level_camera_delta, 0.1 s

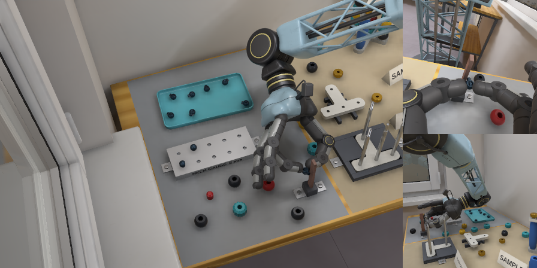R 145 871 586, 18 35 -92, -94 -23 -27, 7, tips 0 -17 159, 30 94 177, 0 14 161, -30 95 176. Base. Camera 1715, -6 78 62, 100 8 0

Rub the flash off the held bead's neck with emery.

R499514501500500500493t500510494i500500500m500483491r500500500 B500500500
